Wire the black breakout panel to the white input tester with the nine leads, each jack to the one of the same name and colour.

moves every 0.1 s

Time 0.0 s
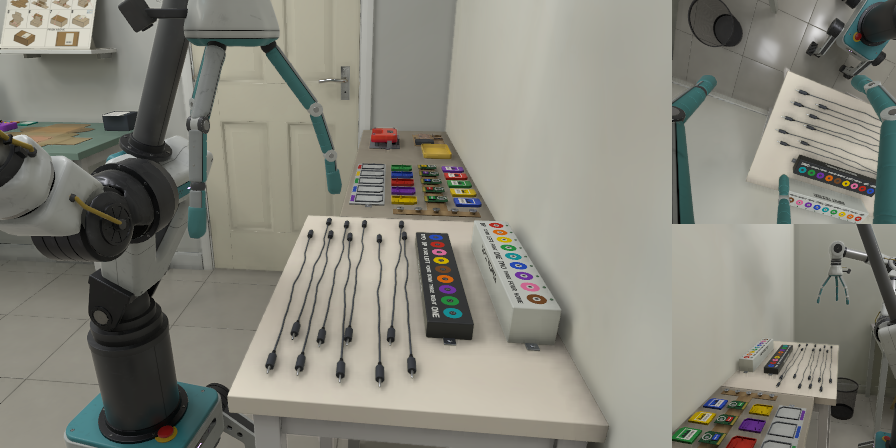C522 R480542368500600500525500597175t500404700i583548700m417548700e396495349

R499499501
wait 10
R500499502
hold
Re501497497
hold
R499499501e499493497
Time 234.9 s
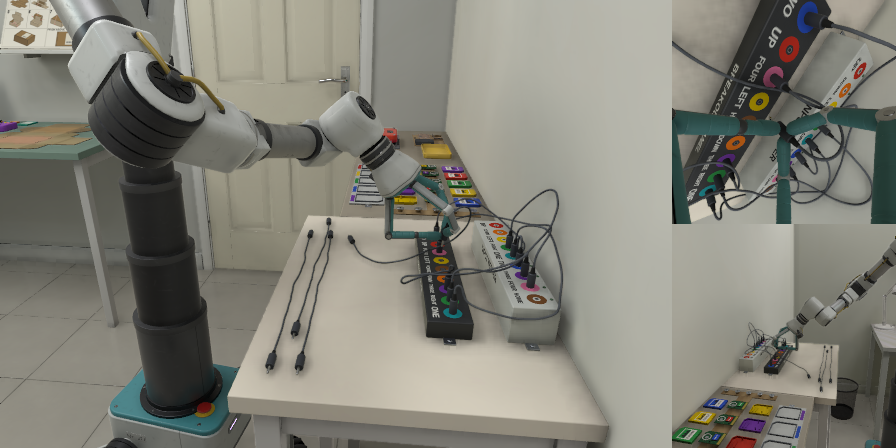C522 R557594449566575493575434494009t500489666i509505666m490505666e451525387

R500511502
Rt500507496i488493494m512494494
hold
Rt500505497i490495495m510495495
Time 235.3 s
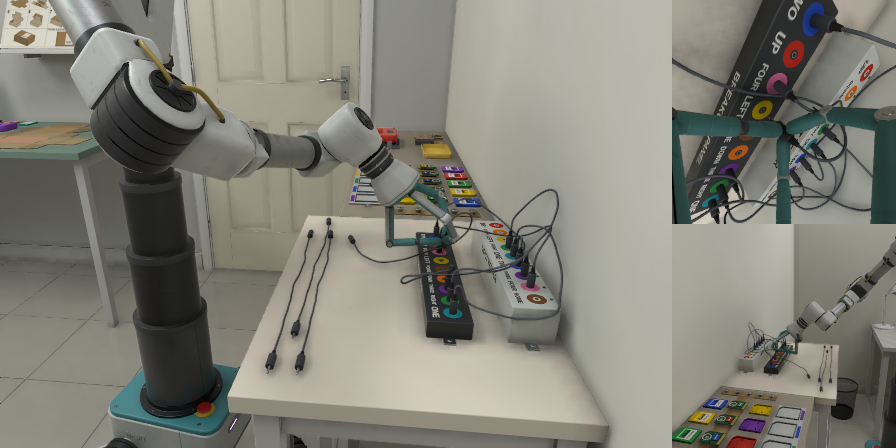C522 R558597449567574493574433493006t500492663i509504667m490505667e450526388

Rt500503499i489495494m511495495
Rt500501501i490496495m509496496
hold
Rm510496495
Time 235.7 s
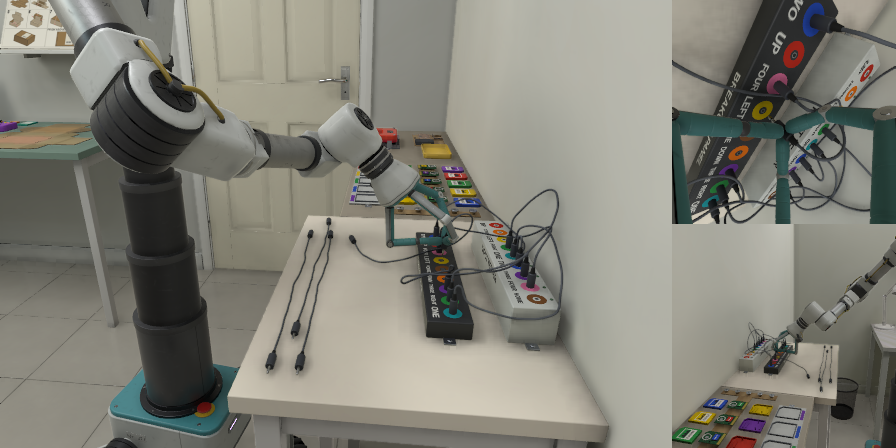C522 R558597449567574493574433493006t500493663i509503668m490504668e450526388

Rt500502500
hold
hold
R499501501
R499503501501500500500
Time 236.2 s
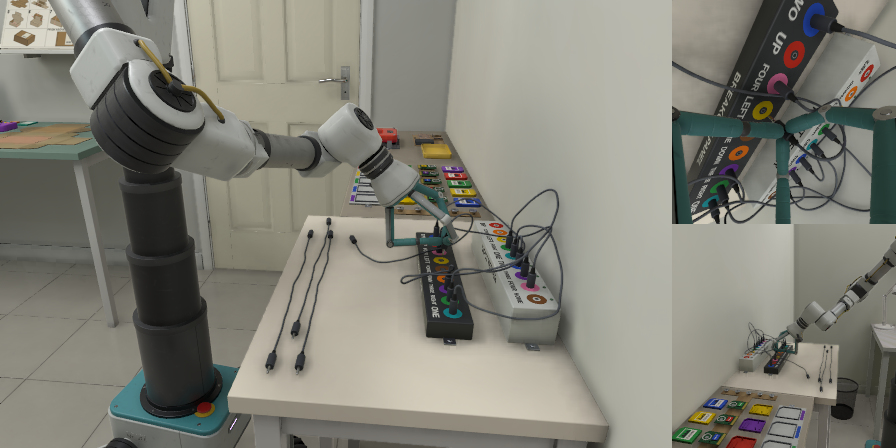C522 R558597449567574493574433493006t500493664i509503668m490504668e450526388

R498505501
R498505501i489495494m511495494
R498506501t500503499i488495493m512495493
R498506501t500504498i487494492m513494492
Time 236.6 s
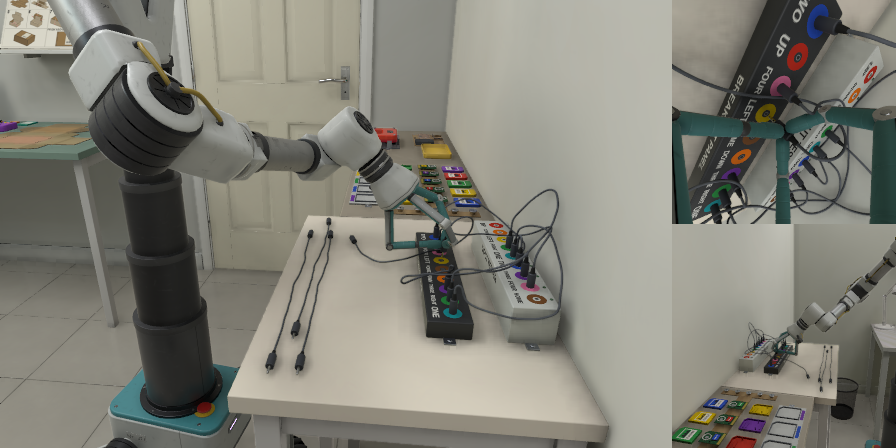C522 R557599449567574493574433492006t500493664i509504668m490504668e449527388

R498505501i486494491m514494492
R498505501t500504498
hold
R499503501500500501500
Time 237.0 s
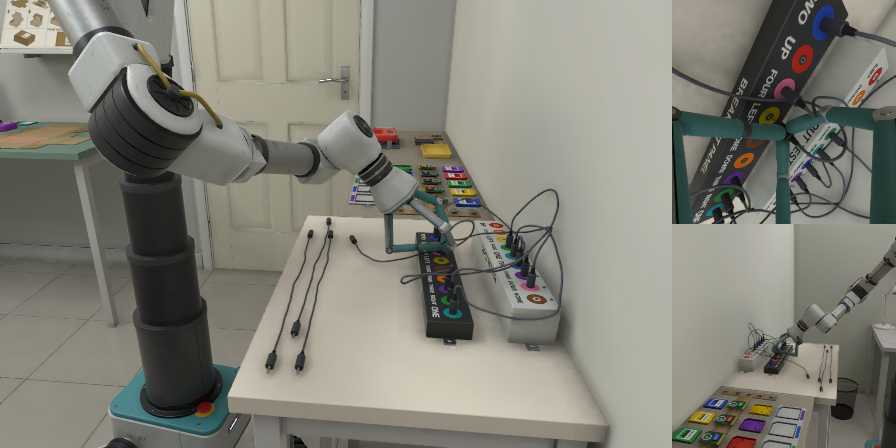C522 R557600449567574493574433492004t500495662i509504668m490504668e449527389

R498501501500500507500
R497500501501500513500
R497499502501499519500
R496499502501499522500t500502500m514494492
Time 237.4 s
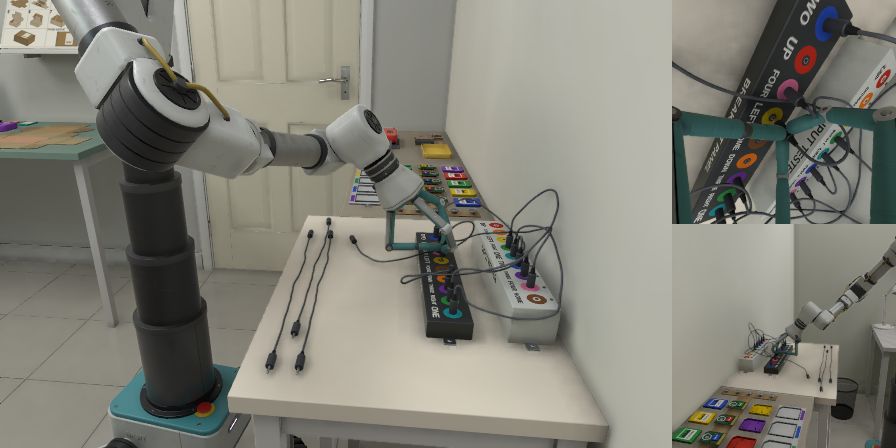C522 R556601449559581494580441491004t500495662i509504668m490504668e452525389

R497498502501499523500e529478505
R497498502501499523500
R497498502502500523500i486493491
R497499502502500522500t500503499
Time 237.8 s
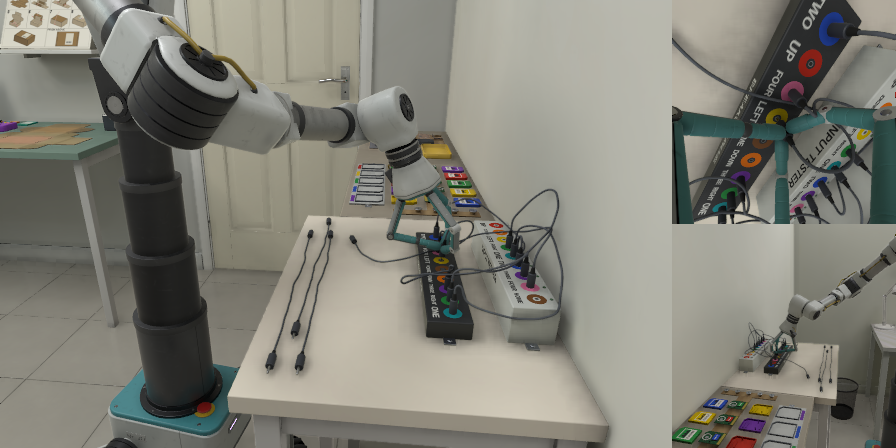C522 R555602449538592496592462491005t500495663i509504668m489503668e461519392

R497501502501500517500
R496503502
R496506502
R496508502
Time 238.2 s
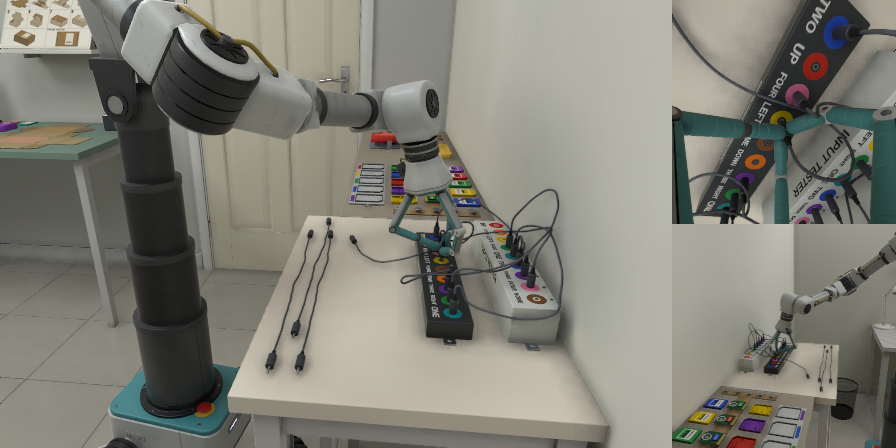C522 R554603449525597497596475490005t500495663i509504668m488503668e465516395

R497509502
R496511502
Rm516494492
R497508501
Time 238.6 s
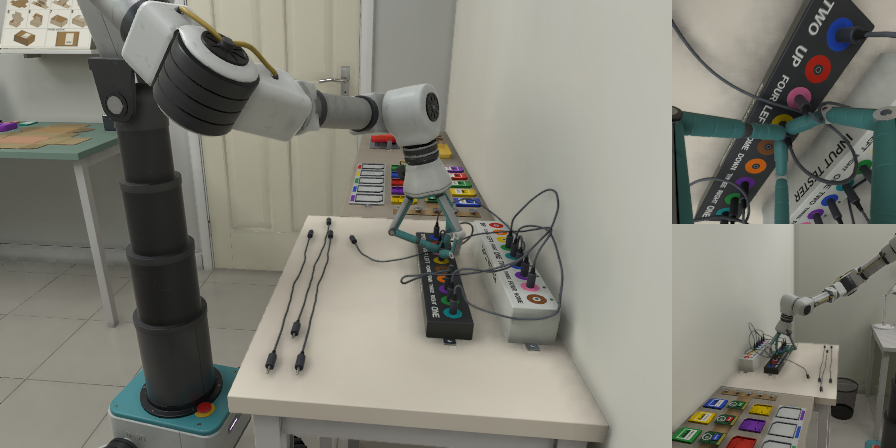C522 R553604449524597497596475490005t500496663i509504667m488503668e465517396

hold
hold
hold
hold
R497503500t500500501i488495494m514496493
